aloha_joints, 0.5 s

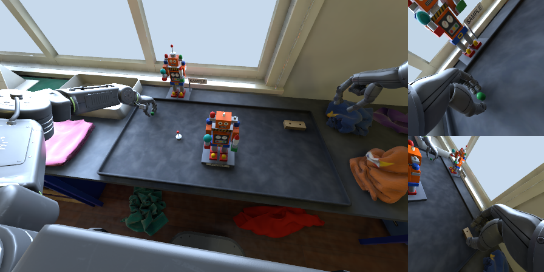R joints 121 77 -105 107 100 -64 1, 499 -324 281, 0 0 -100, 87 49 0, 20, tips 12 23 104, 20 55 105, 6 55 105, -8 34 55, -18 33 50. L joints 88 48 -118 63 105 -25 -3, 650 351 22, 0 0 -100, -97 25 0, 27, tips 13 -20 104, 20 -59 106, 5 -59 105, -8 -34 56, -18 -33 50. Torso joints 612. Base. Camera 128 10 555, 61 9 -79, 14 -99 0
[1.527, 0.829, -2.063, 1.104, 1.838, -0.444, -0.058, 0.33, 0.013, -0.020, 0.104, 0.020, -0.059, 0.106, 0.005, -0.059, 0.105, -0.008, -0.034, 0.056, -0.018, -0.033, 0.050, 2.104, 1.339, -1.840, 1.871, 1.744, -1.124, 0.021, 0.25, 0.012, 0.023, 0.104, 0.020, 0.055, 0.105, 0.006, 0.055, 0.105, -0.008, 0.034, 0.055, -0.018, 0.033, 0.050, 0.612, 0.000, 0.000, 0.000]

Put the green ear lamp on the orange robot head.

[1.504, 0.821, -2.051, 1.086, 1.846, -0.434, -0.074, 0.11, 0.013, -0.027, 0.104, 0.020, -0.046, 0.105, 0.005, -0.049, 0.105, -0.008, -0.034, 0.055, -0.018, -0.033, 0.050, 2.103, 1.337, -1.841, 1.869, 1.744, -1.124, 0.021, 0.25, 0.012, 0.022, 0.104, 0.020, 0.055, 0.105, 0.006, 0.055, 0.105, -0.008, 0.034, 0.055, -0.017, 0.033, 0.050, 0.612, 0.000, 0.000, 0.000]
